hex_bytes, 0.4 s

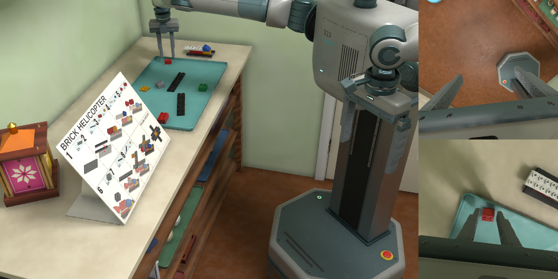R -238 913 1907, 0 100 0, 100 0 -1, 42. L 332 651 809, 0 100 0, -51 0 86, 128. Base. Camera 1757, -3 60 80, 100 5 0

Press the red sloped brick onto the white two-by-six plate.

8017F28D67FC7FF820ACB800800800800800800000800800800
